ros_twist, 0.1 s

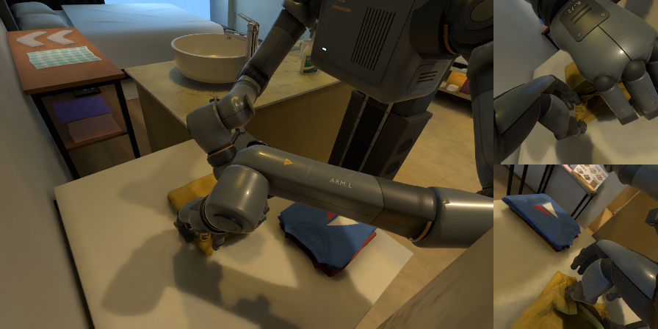R 424 112 821, -1 7 -100, -31 95 7, 33, tips 16 22 123, 26 72 124, 6 72 124, -15 73 121. L 528 135 819, -2 5 -100, -34 94 6, 33, tips 17 -22 123, 26 -72 125, 6 -72 124, -15 -72 121. Base. Camera 615 430 1274, -38 -67 -64, -89 45 6

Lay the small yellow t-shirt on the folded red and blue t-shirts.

right_twist: {linear: {x: -0.005, y: 0.025, z: 0.002}, angular: {x: 0.00, y: 0.00, z: 0.00}}
right_gripper: {position: 0.033}
right_thumb: {thumb_x: 0.000, thumb_y: 0.000, thumb_z: 0.000}
right_index: {index_x: 0.000, index_y: 0.000, index_z: 0.000}
right_middle: {middle_x: 0.000, middle_y: 0.000, middle_z: 0.000}
right_ring: {ring_x: 0.000, ring_y: 0.000, ring_z: 0.000}
left_twist: {linear: {x: -0.008, y: 0.024, z: 0.001}, angular: {x: -0.01, y: -0.01, z: 0.03}}
left_gripper: {position: 0.033}
left_thumb: {thumb_x: 0.000, thumb_y: 0.000, thumb_z: 0.000}
left_index: {index_x: 0.000, index_y: 0.000, index_z: 0.000}
left_middle: {middle_x: 0.000, middle_y: 0.000, middle_z: 0.000}
left_ring: {ring_x: 0.000, ring_y: 0.000, ring_z: 0.000}
cmd_vel: {linear: {x: 0.000, y: 0.000}, angular: {z: 0.00}}
